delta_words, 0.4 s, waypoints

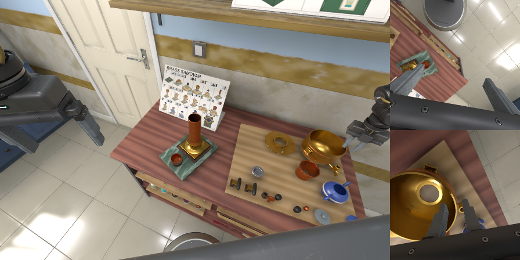R 701 581 390, 5 100 -5, 76 -7 -65, 27. L -242 234 167, 0 100 0, -99 0 -13, 110. Camera 1536, 0 77 64, 100 0 0

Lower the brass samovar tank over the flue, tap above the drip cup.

R left 2 down 44 near 6 cw 2 L right 0
